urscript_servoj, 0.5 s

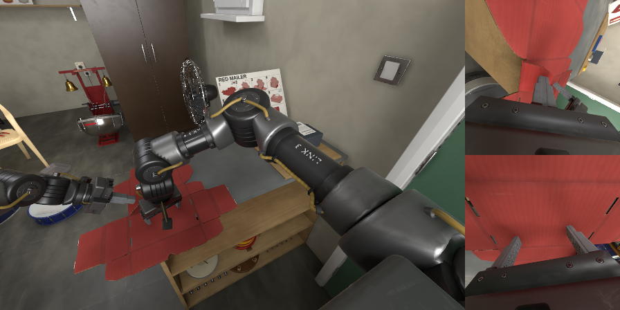R joints 96 1 -110 89 -65 -12 165, 568 2 877, 32 8 -94, -23 97 0, 91. L joints 84 26 -102 64 -36 39 -37, 651 91 899, -1 -78 -63, -1 -63 78, 0. Torso joints 709. Base. Camera 125 -38 1418, 71 -35 -62, -44 -90 0
servoj([1.6810, 0.0168, -1.9239, 1.5577, -1.1338, -0.2074, 2.8765]) # right
rq_move(43) # right
servoj([1.4670, 0.4490, -1.7833, 1.1168, -0.6287, 0.6781, -0.6483]) # left
rq_move(255) # left
set_torso([0.709])
set_base([0.000, 0.000, 0.0000])

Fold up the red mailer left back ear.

servoj([1.6675, 0.0177, -1.9332, 1.5425, -1.1229, -0.2078, 2.8614]) # right
rq_move(42) # right
servoj([1.4409, 0.4105, -1.7945, 1.0828, -0.6190, 0.6609, -0.6532]) # left
rq_move(254) # left
set_base([0.000, 0.000, 0.0002])
